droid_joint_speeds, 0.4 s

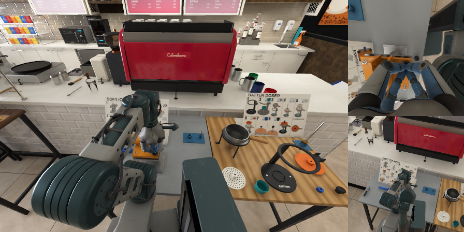R joints 102 8 -37 135 1 81 -148, -32 -313 216, 0 -1 -100, 80 61 -1, 6, tips 0 -13 158, 13 0 158, 0 13 158, -12 0 158. Torso joints 561. Base. Head -98 39. Camera -71 78 723, -10 -77 -64, -99 13 0

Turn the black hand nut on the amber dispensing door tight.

[-0.25, 0.46, 0.07, 0.02, 0.05, -0.07, 1.21, 0.97, 0.000, 0.000, 0.000, 0.000, 0.000, 0.000, 0.000, 0.000, 0.000, 0.000, 0.000, 0.000, -0.001, 0.000, 0.000, 0.000, 0.00, 0.00]
